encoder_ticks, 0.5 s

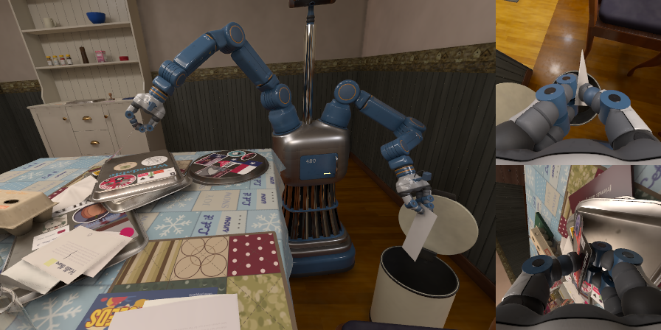R joints 51 16 -1 88 125 -25 56, 353 -729 936, 24 -65 -72, -24 68 -69, 0, tips 0 -7 107, 15 12 107, -15 8 110. L joints 66 102 71 112 21 -74 -27, 553 223 619, 65 13 -74, 15 -99 -4, 0, tips 0 10 115, 15 -7 119, -15 -8 119. Torso joints 24. Camera 1192 -394 1092, -92 5 -38, 8 99 -6
2627,2234,2040,3045,3467,1762,2689,0,0,-7,107,15,12,107,-15,8,110,2801,3205,2855,3317,2286,1209,1745,0,0,10,115,15,-7,119,-15,-8,119,24

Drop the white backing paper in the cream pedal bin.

2626,2235,2040,3045,3467,1762,2689,0,0,-1,101,16,5,101,-14,-3,100,2753,3226,2725,3109,2269,1366,1867,0,0,3,110,15,-3,117,-16,-2,116,24
